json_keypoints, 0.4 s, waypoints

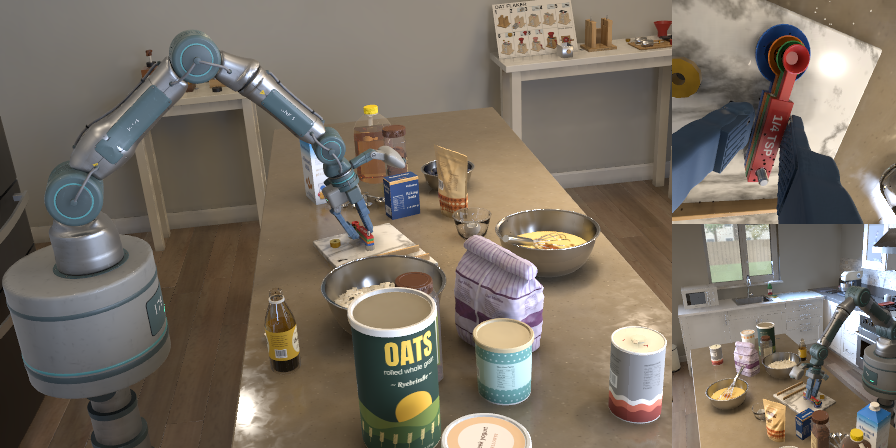R 684 160 56, 30 11 -95, 90 29 32, 26. Base. Camera 620 -1702 853, -1 92 -39, 99 -3 -10
{"arm": {"points": [648.2, 147.1, 169.7, 663.2, 153.6, 48.7, 704.5, 167.0, 63.2]}, "base": [0.0, 0.0, 0.000]}

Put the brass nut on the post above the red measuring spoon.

{"arm": {"points": [642.5, 144.2, 194.5, 657.2, 150.6, 73.4, 697.0, 168.0, 87.8]}, "base": [-0.1, 0.0, 0.000]}
